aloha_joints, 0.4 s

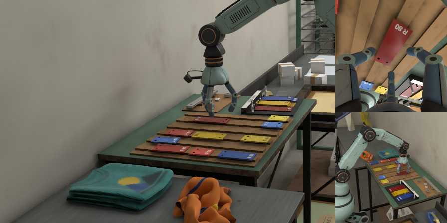R joints -3 21 89 0 59 93, 507 26 51, -2 0 -100, 0 -100 0, 78, tips 0 -47 146, 40 23 147, -40 23 146. Torso joints 130. Base. Camera -177 1688 559, 45 -85 -27, -89 -45 -7
[-0.050, 0.362, 1.554, -0.007, 1.037, 1.623, 0.55, 0.000, -0.047, 0.146, 0.040, 0.023, 0.147, -0.040, 0.023, 0.146, 0.130, 0.000, 0.000, 0.000]

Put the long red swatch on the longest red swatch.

[-0.048, 0.363, 1.557, -0.006, 1.030, 1.618, 0.55, 0.000, -0.047, 0.146, 0.040, 0.024, 0.147, -0.040, 0.024, 0.146, 0.130, 0.000, 0.000, 0.000]
